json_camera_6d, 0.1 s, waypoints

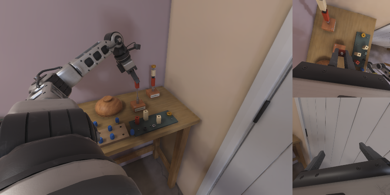R 460 196 -144, 56 -29 78, 79 -11 -61, 110. L -51 -91 649, 38 67 64, 40 50 -77, 18. Base. Head 55 33. Camera 465, 0 -83 -55
{"right": {"position": [0.460, 0.196, -0.144], "rotation": [-0.267, -0.949, -0.167, 0.787, -0.114, -0.606], "gripper": 0.110}, "left": {"position": [-0.051, -0.091, 0.649], "rotation": [0.832, -0.550, 0.071, 0.399, 0.504, -0.766], "gripper": 0.018}, "base": [0.000, 0.000, 0.000], "head": [0.962, 0.583]}

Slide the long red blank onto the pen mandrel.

{"right": {"position": [0.461, 0.196, -0.144], "rotation": [-0.267, -0.949, -0.168, 0.787, -0.114, -0.606], "gripper": 0.110}, "left": {"position": [-0.051, -0.051, 0.675], "rotation": [0.832, -0.550, 0.071, 0.398, 0.503, -0.767], "gripper": 0.013}, "base": [0.000, 0.000, 0.000], "head": [0.956, 0.582]}
